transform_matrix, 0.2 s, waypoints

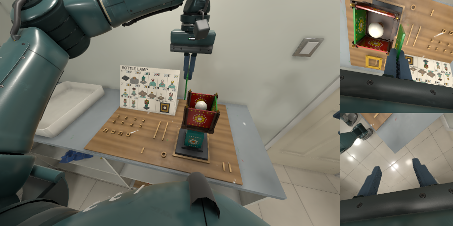R 379 -361 364, 0 1 -100, 88 -47 0, 63. L 474 32 405, 1 0 -100, 0 100 0, 3. Base. Head 12 43. Camera 110 17 568, 72 15 -68, 21 -98 0
right matrix: 0.469 0.883 0.003 0.379 0.883 -0.469 0.007 -0.361 0.008 -0.001 -1.000 0.364; gripper: 0.063
left matrix: -1.000 0.005 0.007 0.474 0.005 1.000 0.004 0.032 -0.007 0.004 -1.000 0.405; gripper: 0.003
base: 0.000 0.000 0.000
head: 0.209 0.749

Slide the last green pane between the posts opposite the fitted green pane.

left matrix: -1.000 0.004 0.008 0.470 0.004 1.000 0.002 0.022 -0.008 0.002 -1.000 0.406; gripper: 0.000
